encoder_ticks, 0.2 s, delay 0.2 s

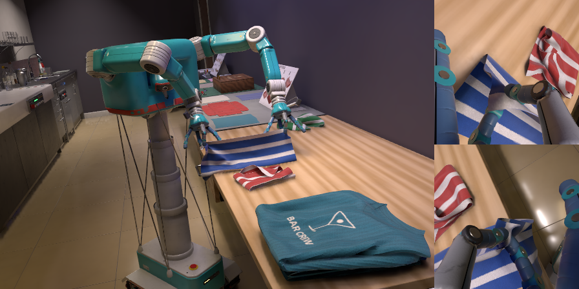R joints 97 14 -114 109 61 -83 -34, 398 -92 916, 52 -33 -79, -75 28 -61, 0, tips 0 -6 120, 75 0 122, 0 2 119, -76 0 121. L joints 90 44 -124 80 -60 6 -2, 598 184 914, 44 -42 -79, 66 -45 61, 0, tips 0 6 120, 83 0 119, 0 -2 119, -83 0 119. Torso joints 529. Base. Camera 1485 -1115 1357, -67 68 -29, 73 68 -11
3147,2213,754,3286,2741,1102,1661,0,0,-6,120,75,0,122,0,2,119,-76,0,121,3075,2545,636,2964,1366,2116,2025,0,0,6,120,83,0,119,0,-2,119,-83,0,119,529,0,0,2048

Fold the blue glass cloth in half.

3137,2192,753,3284,2732,1087,1693,0,0,17,101,75,0,122,0,-27,89,-76,0,121,3081,2543,602,2981,1364,2075,2037,0,0,-15,103,85,0,117,0,25,91,-84,0,118,529,0,0,2048
